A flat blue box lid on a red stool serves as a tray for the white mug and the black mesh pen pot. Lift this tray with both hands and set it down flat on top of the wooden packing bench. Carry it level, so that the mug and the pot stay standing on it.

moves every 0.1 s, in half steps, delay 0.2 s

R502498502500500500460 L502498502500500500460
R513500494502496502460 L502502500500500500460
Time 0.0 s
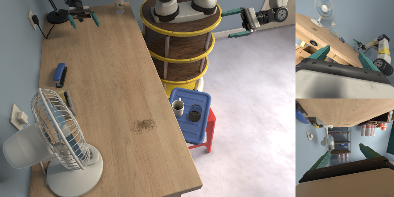C552 R420654494546507411586520546110e447584562 L595650486403507479478457588110e647575551

R531502481505490505460 L500508498500498498460
R552506465511484510500 L501514494502498498500
R567508458512480514460 L501516492503498496500
R578510455514476516460 L502520490503498496460
R584510456516474517471 L499522492505498497462
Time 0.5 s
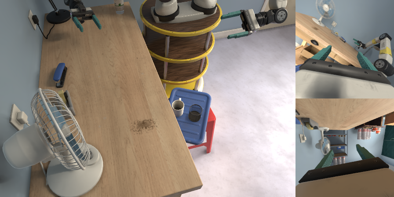C552 R430655487555516418579522557069e451581557 L595653484403509478476456587078e647576550

R585510458515472519500 L500524490505496497500
R584510464513472520500 L500524488503496494500
R585510471511474522500 L498524488505498495500
R585512475511474522500 L498524488505498495500
R582512478511474522500 L500526488505496495500
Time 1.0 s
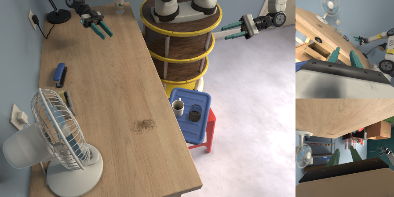C552 R454659475569537437557526578040e462573549 L594659480404514476472453584040e647578546

R582512482511474522500 L500528488505496495500
R581514486510474524500 L498530488507496495500
R580516490509474524500 L498532486507496495500
R578518492507474523500 L498534484507496495500
R578522494506474525500 L499536482507496493500
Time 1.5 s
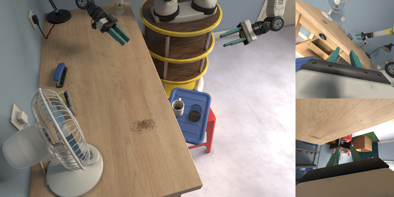C552 R474663470571556458533527591040e472568545 L593667476405519474468450581040e647581543

R577524498506474525500 L499538482509496491500
R575528499506476525500 L499542480511496492500
R573534501504476527500 L497544477511496492500
R575538501504476527500 L495548477511496492500
R574542503504478527500 L496552475514494490500
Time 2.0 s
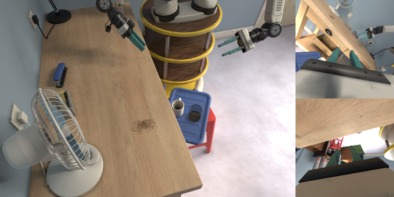C552 R498672468562576480500526597040e485562541 L593679469408529473461445574040e646587536

R572548505502480529500 L498556473516494490500
R569554509499480530500 L496560471516494488500
R568560508499480530500 L495566469516494486500
R563566510497480530500 L495570467516492486500
R561572511495482530500 L495574465519490485500
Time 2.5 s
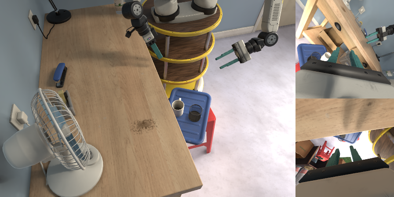C552 R517687469542590492474520594040e495561535 L592696461413542474452439563040e642594527

R557576511491482531500 L494576463519490483500
R551580510489482531500 L494580463519490483500
R543582511488484526500 L496582463517490482500
R535582509486486524500 L496580463515490482500
R527580506484486522500 L495576465513490482500
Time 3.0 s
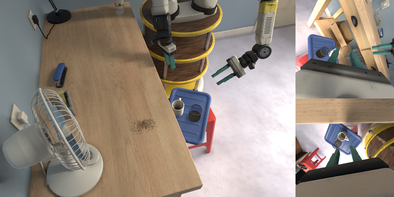C552 R533709472517598490452517586040e511566522 L590719450423558476438437547040e633606516

R522578503483484520500 L497574467511490481500
R516576504481484517500 L497572469511490483500
R510572502479484515500 L496568471509490483500
R504572501480484511500 L496564471504490484500
R500572500482484509500e555576448 L496562473504492484500
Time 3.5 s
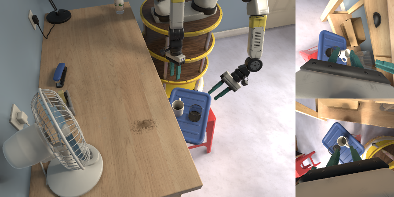C552 R538729472504597477438520576040e529575510 L589738441434571477426442535040e625616509

R496570499483484507500e548582449 L500562476504492484500
R494570497481482507500 L499558478502492486500
R490570500481482505500 L499556480500494486500
R488568502481480503500 L499556480500494486500
R485568506482480501500 L499554482500496488500
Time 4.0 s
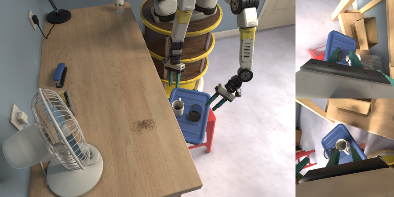C552 R538751472502591460424527559040e544601493 L589757433447581476416453527040e614631502

R486568512482480501500 L501552482498496488500
R487562518484480500500 L500548484498496490500
R489554521486482498500 L500544488497496491500
R491542521488486498500e496584485 L501534492497498491500
R495530519490488498500 L501524494497498493500
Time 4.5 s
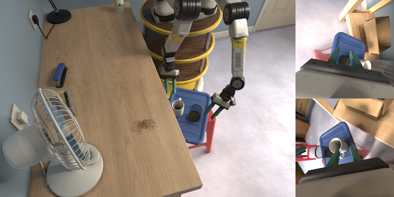C552 R534768474510585448415534540040e544625485 L589770428456586474411461524040e609642501

R500518514494492499500 L500514498
hold
hold
hold
hold
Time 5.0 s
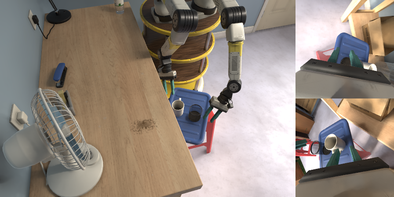C552 R533774477514582444413537531040e543640482 L589776427459587472409465524040e607647500

hold
hold
R500498502 L502496502
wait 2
R500500500 L500502502
R499514496 L496516497
R497532493 L495532495
